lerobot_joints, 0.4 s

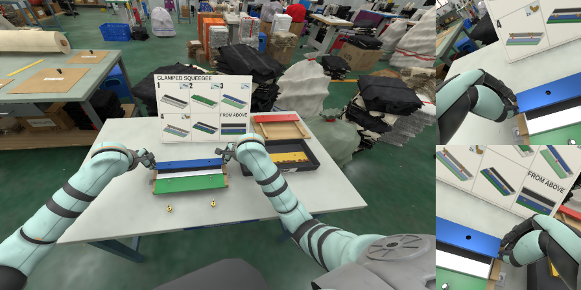R joints 22 19 -9 121 50 -118 96, 483 -193 67, 7 33 -94, 89 -44 -10, 6, tips 11 30 104, 18 49 106, 3 49 106. L joints 46 30 -37 102 59 -93 92, 536 68 69, -6 -34 -94, -99 -6 9, 5, tips 11 -31 104, 17 -49 105, 3 -49 105. Torso joints 239. Base. Camera 141 -28 563, 63 -25 -73, -32 -95 4
{"right_j1.pos": 21.7, "right_j2.pos": 18.9, "right_j3.pos": -9.2, "right_j4.pos": 120.9, "right_j5.pos": 49.7, "right_j6.pos": -117.6, "right_j7.pos": 95.7, "right_grip.pos": 7, "right_thumb_x.pos": 11.5, "right_thumb_y.pos": 30.3, "right_thumb_z.pos": 104.3, "right_index_x.pos": 17.6, "right_index_y.pos": 48.6, "right_index_z.pos": 105.5, "right_middle_x.pos": 3.2, "right_middle_y.pos": 48.7, "right_middle_z.pos": 105.5, "left_j1.pos": 45.7, "left_j2.pos": 30.4, "left_j3.pos": -36.5, "left_j4.pos": 102.1, "left_j5.pos": 58.7, "left_j6.pos": -93.0, "left_j7.pos": 92.1, "left_grip.pos": 7, "left_thumb_x.pos": 11.4, "left_thumb_y.pos": -30.6, "left_thumb_z.pos": 104.1, "left_index_x.pos": 17.4, "left_index_y.pos": -48.7, "left_index_z.pos": 105.3, "left_middle_x.pos": 3.5, "left_middle_y.pos": -48.6, "left_middle_z.pos": 105.4, "t1.pos": 238.9, "forward.pos": 0.0, "left.pos": 0.0, "turn_left.pos": 0.0}

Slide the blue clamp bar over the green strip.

{"right_j1.pos": 20.6, "right_j2.pos": 18.2, "right_j3.pos": -9.4, "right_j4.pos": 123.1, "right_j5.pos": 49.9, "right_j6.pos": -119.3, "right_j7.pos": 96.6, "right_grip.pos": 7, "right_thumb_x.pos": 14.5, "right_thumb_y.pos": 29.3, "right_thumb_z.pos": 104.4, "right_index_x.pos": 18.0, "right_index_y.pos": 48.1, "right_index_z.pos": 105.3, "right_middle_x.pos": 3.2, "right_middle_y.pos": 48.2, "right_middle_z.pos": 105.5, "left_j1.pos": 44.6, "left_j2.pos": 31.0, "left_j3.pos": -36.6, "left_j4.pos": 104.9, "left_j5.pos": 58.9, "left_j6.pos": -94.4, "left_j7.pos": 93.6, "left_grip.pos": 9, "left_thumb_x.pos": 14.4, "left_thumb_y.pos": -28.7, "left_thumb_z.pos": 105.0, "left_index_x.pos": 17.6, "left_index_y.pos": -49.2, "left_index_z.pos": 105.3, "left_middle_x.pos": 3.4, "left_middle_y.pos": -49.2, "left_middle_z.pos": 105.4, "t1.pos": 238.9, "forward.pos": 0.0, "left.pos": 0.0, "turn_left.pos": 0.0}
